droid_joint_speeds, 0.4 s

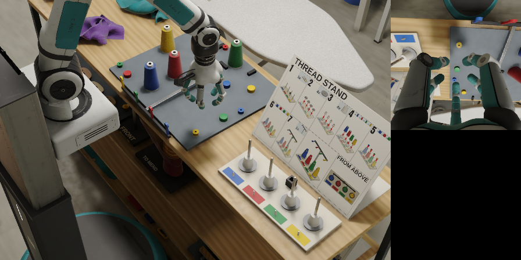R joints 19 14 127 0 39 -57, 445 -133 1011, 0 -1 -100, 79 62 0, 54, tips 0 -35 147, 33 -11 147, 20 29 147, -20 28 147, -33 -11 147. Torso joints 751. Base. Camera -344 -1133 2259, 41 54 -74, 80 -60 0

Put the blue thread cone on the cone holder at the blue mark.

[-0.61, -0.13, 0.19, 0.00, -0.06, 0.61, 0.66, 0.000, 0.000, 0.000, 0.000, 0.000, 0.000, 0.000, 0.000, 0.000, 0.000, 0.000, 0.000, 0.000, 0.000, 0.000, 0.000, 0.000, 0.000, 0.000]
